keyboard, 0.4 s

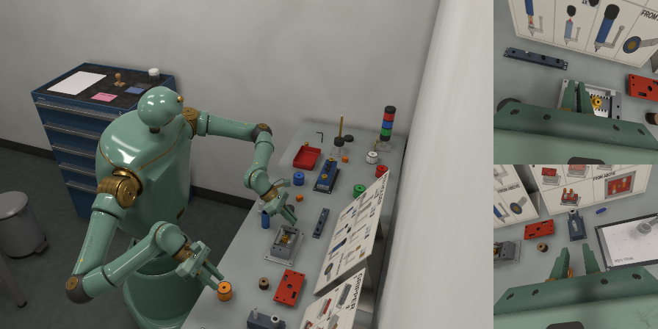R -127 998 779, 69 67 -28, -37 0 -93, 26. L 132 1065 1103, 64 72 -28, -38 -1 -92, 6. Base. Camera 1157, -2 59 81, 100 4 0

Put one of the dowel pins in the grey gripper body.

L> d10 f14 s4 x6
